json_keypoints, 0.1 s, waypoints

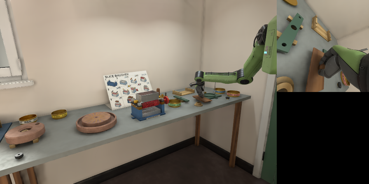R 380 -549 51, -36 -14 -92, 33 -94 1, 16, tips 16 30 124, 24 59 126, 6 63 125, -10 42 57. Base. Camera 382 836 438, 37 -89 -25, -93 -37 -5
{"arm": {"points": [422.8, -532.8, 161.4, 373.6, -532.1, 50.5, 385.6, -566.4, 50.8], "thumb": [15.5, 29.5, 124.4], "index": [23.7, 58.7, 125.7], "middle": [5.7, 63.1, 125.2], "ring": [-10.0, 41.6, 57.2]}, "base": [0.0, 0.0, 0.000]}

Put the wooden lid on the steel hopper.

{"arm": {"points": [422.3, -533.9, 206.6, 376.1, -538.6, 95.5, 383.2, -558.7, 95.4], "thumb": [16.7, 44.6, 120.2], "index": [22.2, 51.5, 123.4], "middle": [5.7, 55.7, 122.9], "ring": [-10.0, 42.4, 55.6]}, "base": [0.1, 0.0, 0.000]}
